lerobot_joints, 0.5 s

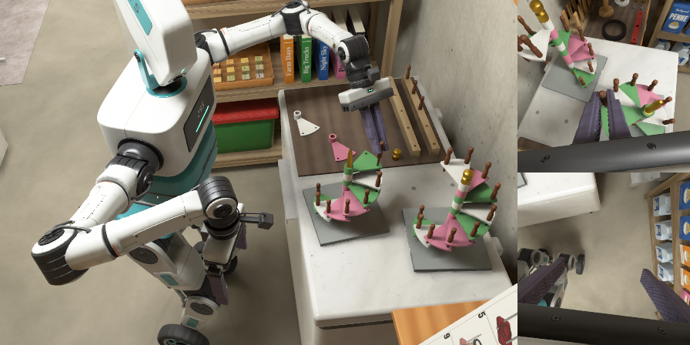R joints -7 112 29 114 -61 99 -147, 338 -380 254, 0 0 -100, 0 -100 0, 128. L joints 99 34 -82 86 -85 66 5, 606 55 248, 39 -47 -79, -75 -66 2, 11. Torso joints 360. Base. Camera 603 -910 1248, -21 62 -76, 96 26 -6
{"right_j1.pos": -6.7, "right_j2.pos": 111.7, "right_j3.pos": 28.7, "right_j4.pos": 113.9, "right_j5.pos": -61.3, "right_j6.pos": 99.4, "right_j7.pos": -146.9, "right_grip.pos": 100, "left_j1.pos": 99.0, "left_j2.pos": 33.9, "left_j3.pos": -81.7, "left_j4.pos": 85.7, "left_j5.pos": -85.2, "left_j6.pos": 65.9, "left_j7.pos": 5.3, "left_grip.pos": 9, "t1.pos": 359.6, "forward.pos": 0.0, "left.pos": 0.0, "turn_left.pos": 0.0}

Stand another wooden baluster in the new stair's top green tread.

{"right_j1.pos": -6.7, "right_j2.pos": 111.7, "right_j3.pos": 28.7, "right_j4.pos": 113.9, "right_j5.pos": -61.3, "right_j6.pos": 99.4, "right_j7.pos": -146.9, "right_grip.pos": 100, "left_j1.pos": 97.8, "left_j2.pos": 34.3, "left_j3.pos": -82.2, "left_j4.pos": 86.7, "left_j5.pos": -86.3, "left_j6.pos": 64.6, "left_j7.pos": 5.6, "left_grip.pos": 7, "t1.pos": 359.6, "forward.pos": 0.0, "left.pos": 0.0, "turn_left.pos": 0.0}
